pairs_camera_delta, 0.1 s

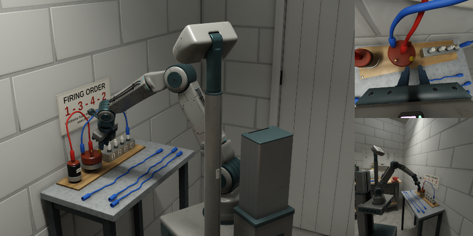R -319 117 1830, -19 65 73, 55 -55 63, 22. Base. Camera 850, -2 -94 -33

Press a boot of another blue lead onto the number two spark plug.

position x=+31 y=+1 z=+26 rotation rx=-0.6 ry=-6.6 rz=-13.7 | base forward=+0 left=+0 turn_left=+0.0
